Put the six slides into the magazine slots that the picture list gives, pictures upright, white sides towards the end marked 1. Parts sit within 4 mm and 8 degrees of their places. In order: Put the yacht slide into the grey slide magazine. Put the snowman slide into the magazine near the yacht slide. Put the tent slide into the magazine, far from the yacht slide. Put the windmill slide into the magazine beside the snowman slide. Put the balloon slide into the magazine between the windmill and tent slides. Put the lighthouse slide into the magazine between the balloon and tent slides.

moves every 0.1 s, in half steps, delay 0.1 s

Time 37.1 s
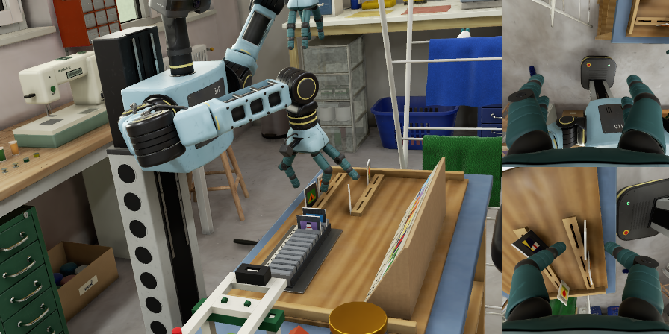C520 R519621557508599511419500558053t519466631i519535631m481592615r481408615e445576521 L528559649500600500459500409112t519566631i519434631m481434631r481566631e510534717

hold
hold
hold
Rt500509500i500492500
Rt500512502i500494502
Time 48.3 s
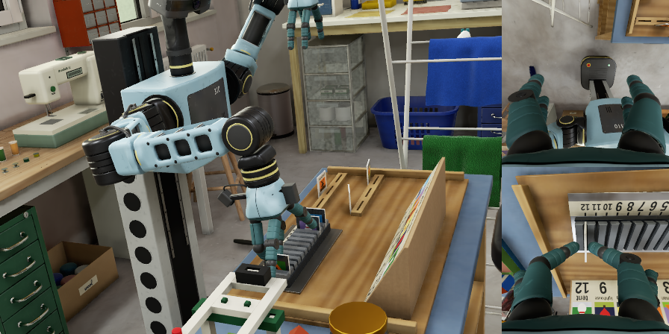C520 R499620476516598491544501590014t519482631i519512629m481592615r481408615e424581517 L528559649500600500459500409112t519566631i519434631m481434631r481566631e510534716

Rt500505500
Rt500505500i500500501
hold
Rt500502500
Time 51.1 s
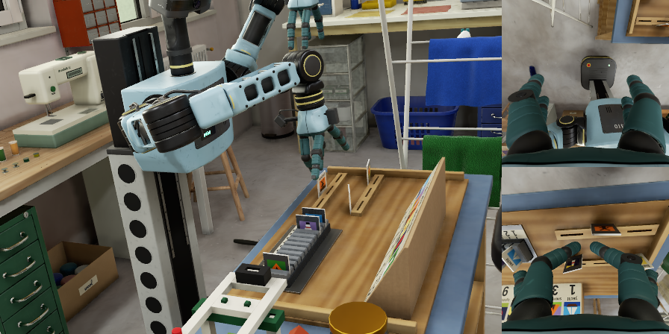C520 R526614560512599492547501588012t519486631i519514631m481592615r481408615e454571526 L528559649500600500459500409112t519566631i519434631m481434631r481566631e510534716

R505506522
hold
R500500503502500499500
R498500501
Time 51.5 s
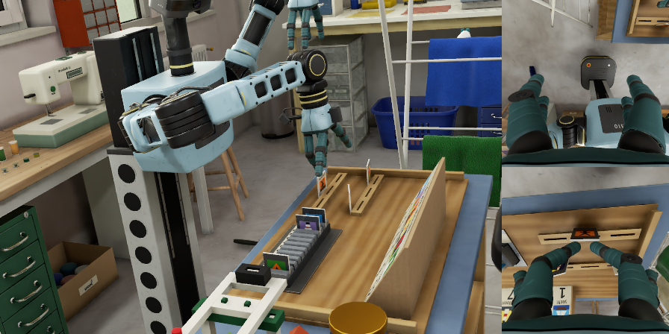C520 R528615566512599493547501588012t519486631i519514631m481592615r481408615e458571528 L528559649500600500459500409112t519566631i519434631m481434631r481566631e510534716

hold
hold
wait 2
R497500497
hold
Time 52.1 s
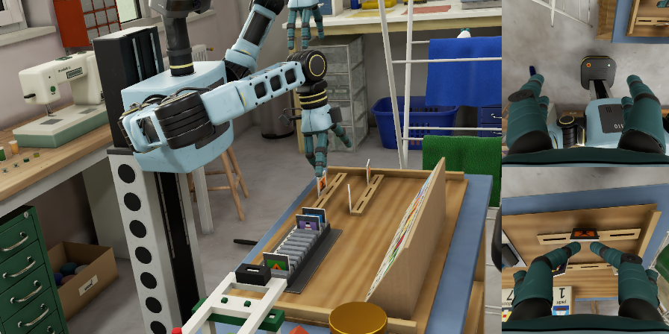C520 R528615566512599493547500588012t519486631i519514631m481592615r481408615e458571528 L528559649500600500459500409112t519566631i519434631m481434631r481566631e510534716

hold
hold
hold
Rt500486500i500509500
Rt500485500i500509501
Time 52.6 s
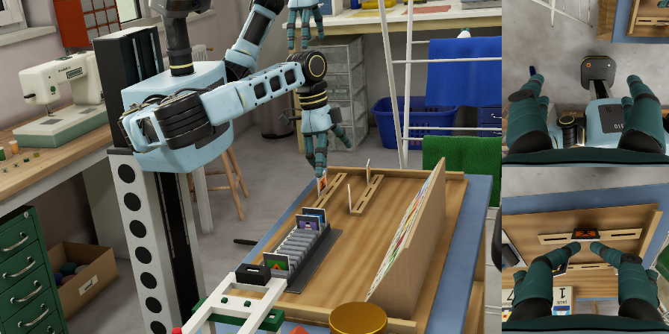C520 R528615566512599493547500588012t519486631i519514631m481592615r481408615e458571528 L528559649500600500459500409112t519566631i519434631m481434631r481566631e510534716

Rt500485500i500510501
Rt500490500i500510501
Ri500510500
Ri500509500
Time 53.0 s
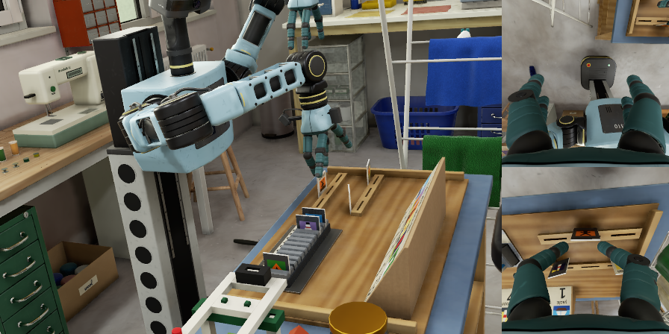C520 R528615566512599493547500588042t519468631i519526632m481592615r481408615e458571528 L528559649500600500459500409112t519566631i519434631m481434631r481566631e510534716

hold
hold
hold
R498502501
R498506501
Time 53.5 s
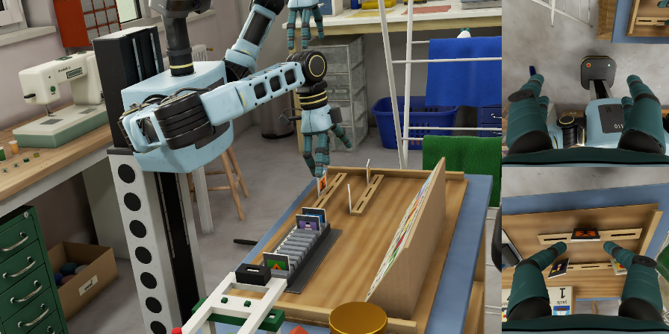C520 R528615566512599493547500588051t519466631i519533632m481592615r481408615e458571528 L528559649500600500459500409112t519566631i519434631m481434631r481566631e510534716

R498514501
R498520501
R498524501
R497524503
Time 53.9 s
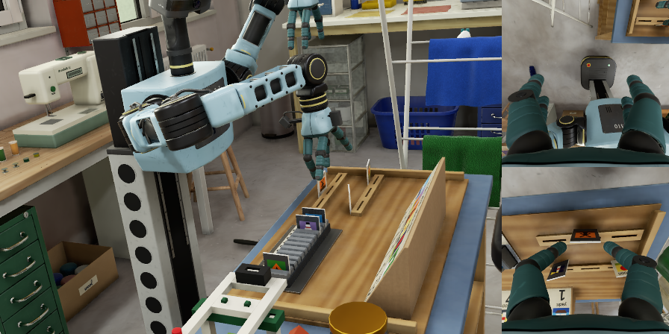C520 R528618566512599493547500588051t519466631i519533632m481592615r481408615e458572527 L528559649500600500459500409112t519566631i519434631m481434631r481566631e510534716

R497518503
R497512500
hold
R500504500
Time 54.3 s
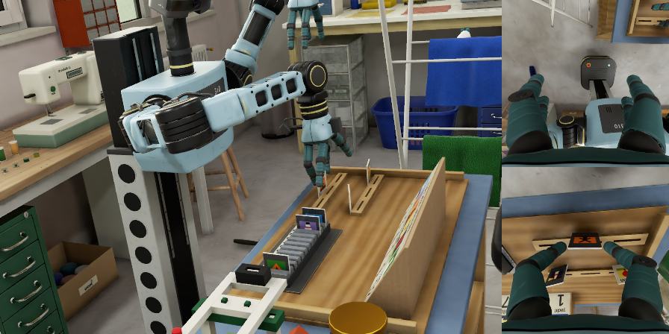C520 R528621566512599493547500588051t519466631i519533632m481592615r481408615e458573527 L528559649500600500459500409112t519566631i519434631m481434631r481566631e510534716

R498502501
R498500501
hold
hold
Rt500505500i500495500
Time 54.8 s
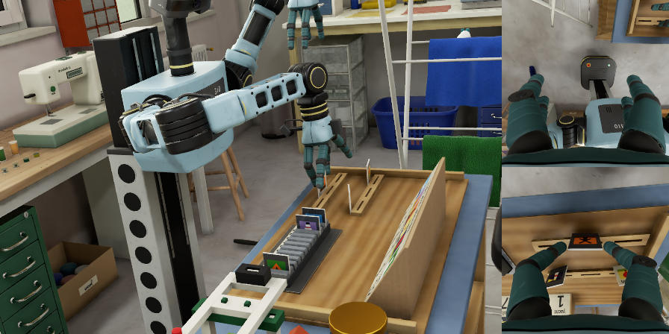C520 R528622566512599493547500588051t519466631i519533632m481592615r481408615e458573527 L528559649500600500459500409112t519566631i519434631m481434631r481566631e510534716

hold
hold
Rt500503500i500497499
Rt500504499i500495499
Rt500505499i500494498
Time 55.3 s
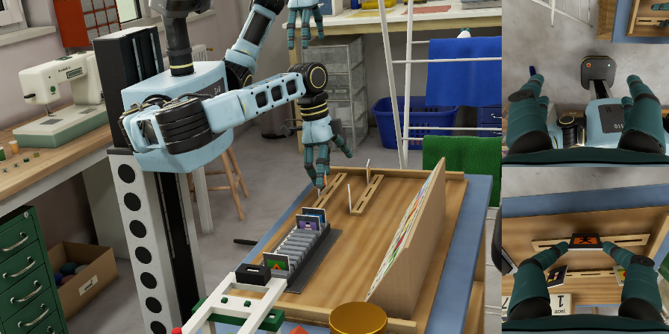C520 R528622566512599493547500588044t519470631i519530631m481592615r481408615e458573527 L528559649500600500459500409112t519566631i519434631m481434631r481566631e510534716

Rt500506499i500492498
Rt500506499i500491498
Rt500507499i500489498
Ri500488498
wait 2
R498488501
R497474500
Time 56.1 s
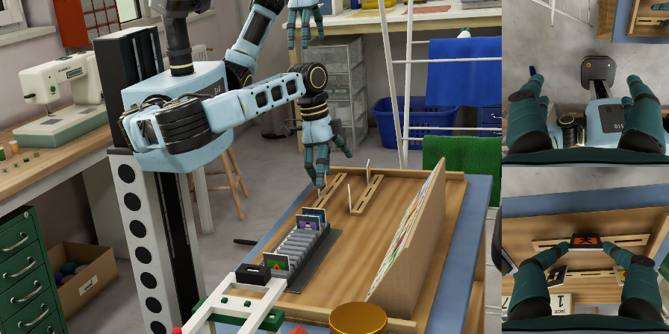C520 R528622566512599493547500588042t519471631i519530631m481592615r481408615e458573527 L528559649500600500459500409112t519566631i519434631m481434631r481566631e510534716

R497450497500496500500
R497432490500490500500e494472505
R491418474500476500500
R487416453500460500500
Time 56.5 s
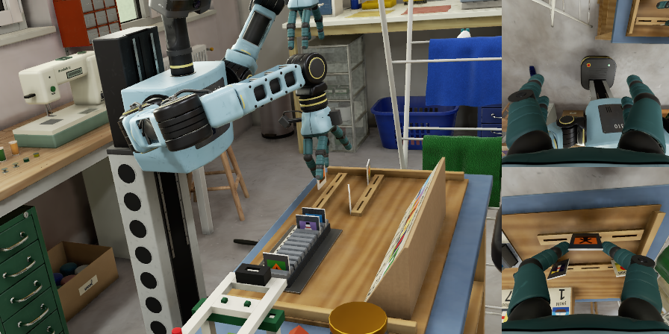C520 R528615565513599494545500589042t519471631i519530631m481592615r481408615e457571527 L528559649500600500459500409112t519566631i519434631m481434631r481566631e510534716

R482428432500440500500
R478444417500426500500
R475468407498418501500
R472484404498414501500
